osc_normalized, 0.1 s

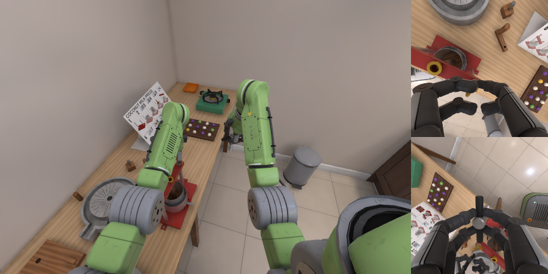R 592 -287 342, 31 2 -95, -95 -5 -31, 7, tips 18 -11 146, 18 12 146, -18 11 146, -18 -12 146. L 645 -39 246, 16 12 -98, 98 -12 15, 0, tips 0 1 147, 18 -11 108, -18 -11 108, -18 11 108. Base. Camera 115 -26 852, 69 -21 -69, -29 -96 0

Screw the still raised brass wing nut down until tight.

[0.000, 0.000, 0.000, 0.000, 0.000, 0.000, 1.00, 0.000, 0.000, 0.000, 0.000, 0.000, 0.000, 0.000, 0.000, 0.000, 0.000, 0.000, 0.000, -0.005, -0.007, 0.007, -0.060, -0.021, 0.308, 1.00, -0.003, -0.006, 0.003, 0.000, 0.000, 0.000, 0.000, 0.000, 0.000, 0.000, 0.000, 0.000, 0.000, 0.000, 0.000]
